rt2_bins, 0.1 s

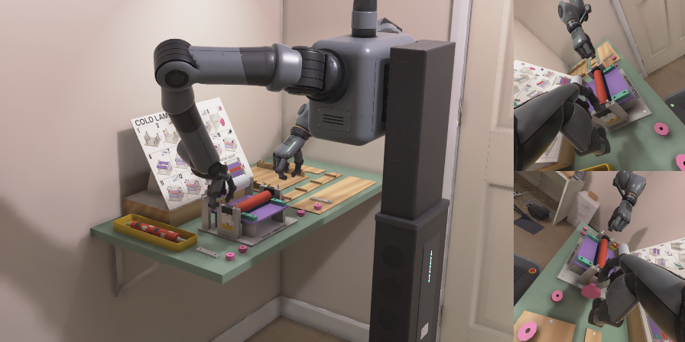R 396 -190 111, 1 4 -100, 21 98 4, 17, tips 17 23 108, 26 70 109, 6 44 74, -13 40 66. L 413 129 114, 1 -4 -100, -18 98 -5, 17, tips 17 -23 108, 26 -70 109, 6 -44 75, -13 -40 66. Base. Camera -740 1518 799, 56 -77 -31, -80 -59 0

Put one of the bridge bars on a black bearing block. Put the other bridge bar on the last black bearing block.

0 122 109 120 128 128 128 209 128 128 128 128 128 128 128 128 128 128 128 128 126 140 122 128 128 128 209 128 128 128 128 128 128 128 128 128 128 128 128 128 128 128
